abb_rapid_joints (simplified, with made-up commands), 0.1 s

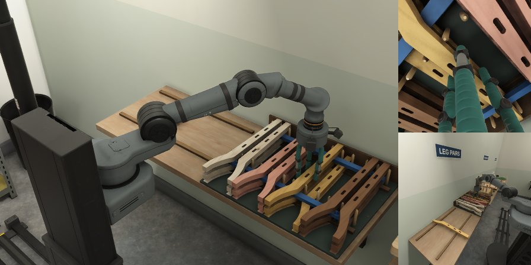R joints 13 20 69 49 -20 74 127, 628 -315 75, -1 1 -100, 2 100 1, 52. Torso joints 784. Base. Camera -531 -949 1159, 58 58 -57, 68 -73 -5
MoveAbsJ [13.5,20.5,69.4,48.7,-20.3,73.6,126.6], v10, fine, tool0;
g_MoveTo 52.0;
Set_torso [783.6];
Set_base [0.0,0.0,0.0];

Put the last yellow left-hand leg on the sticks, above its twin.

MoveAbsJ [13.6,19.9,67.2,49.1,-21.5,76.0,125.8], v100, fine, tool0;
